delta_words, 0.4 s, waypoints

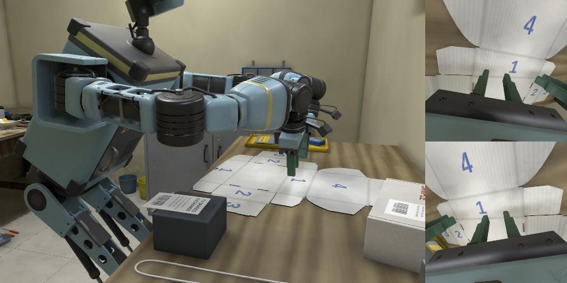R 218 292 894, 12 96 27, -39 29 -87, 32. L 278 292 1023, -13 95 -29, -39 -31 -87, 32. Base. Camera 353, 0 24 97, 100 0 0

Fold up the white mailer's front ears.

R right 5 down 26 away 12 tipaway 0 L left 5 down 26 near 11 tipaway 0 B500500500
